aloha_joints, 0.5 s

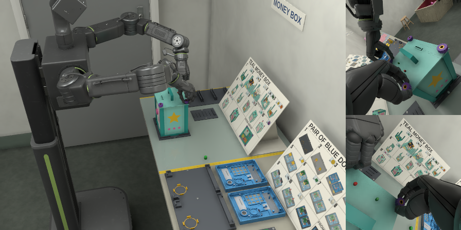R joints 108 30 -117 112 59 -66 96, 532 -73 188, 0 0 -100, 100 -4 0, 13, tips 12 26 104, 20 52 105, 5 51 105, -8 33 50, -18 33 44. L joints 93 34 -99 83 125 -61 -61, 532 67 188, 0 0 -100, 15 99 0, 13, tips 14 -27 104, 20 -52 105, 5 -53 105, -8 -34 49, -18 -34 44. Torso joints 739. Base. Camera 198 -1426 1092, 16 80 -58, 98 -21 -2
[1.615, 0.591, -1.730, 1.444, 2.175, -1.061, -1.057, 0.16, 0.014, -0.027, 0.104, 0.020, -0.052, 0.105, 0.005, -0.053, 0.105, -0.008, -0.034, 0.049, -0.018, -0.034, 0.044, 1.892, 0.516, -2.046, 1.950, 1.022, -1.151, 1.667, 0.16, 0.012, 0.026, 0.104, 0.020, 0.052, 0.105, 0.005, 0.051, 0.105, -0.008, 0.033, 0.050, -0.018, 0.033, 0.044, 0.739, 0.000, 0.000, 0.000]

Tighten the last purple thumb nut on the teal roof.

[1.602, 0.572, -1.712, 1.408, 2.196, -1.116, -1.136, 0.01, 0.013, -0.035, 0.102, 0.019, -0.048, 0.104, 0.005, -0.048, 0.103, -0.008, -0.035, 0.048, -0.018, -0.035, 0.043, 1.894, 0.487, -2.047, 1.934, 1.037, -1.199, 1.740, 0.00, 0.015, 0.040, 0.099, 0.019, 0.046, 0.103, 0.005, 0.046, 0.103, -0.008, 0.035, 0.048, -0.018, 0.034, 0.044, 0.739, 0.000, 0.000, 0.000]
